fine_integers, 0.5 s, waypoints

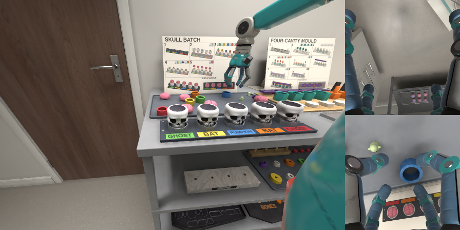R 366 -650 81, -1 1 -100, 99 -10 -1, 49, tips 0 -31 123, 31 0 123, 0 31 123, -31 0 123. L 396 370 265, 0 0 -100, 0 -100 0, 126, tips 0 73 123, 73 0 123, 0 -73 123, -73 0 123. Base. Head -41 29. Camera 145 -60 214, 66 -58 -48, -66 -75 0
36632,-65014,8120,-23235,-20924,-65,4874,0,-3120,12347,3078,0,12346,0,3094,12317,-3124,0,12341,39610,37030,26523,31406,15,-22,12610,0,7273,12312,7280,0,12308,0,-7277,12309,-7279,0,12308,0,0,0,-7222,4982

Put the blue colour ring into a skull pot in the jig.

39777,-66397,5213,-23313,-20999,-6,4908,0,-3119,12352,3120,0,12368,0,3133,12326,-3136,0,12349,39622,37029,26518,31406,16,-35,12610,0,7273,12312,7281,0,12308,0,-7277,12309,-7279,0,12308,14,-3,2,-7220,4982
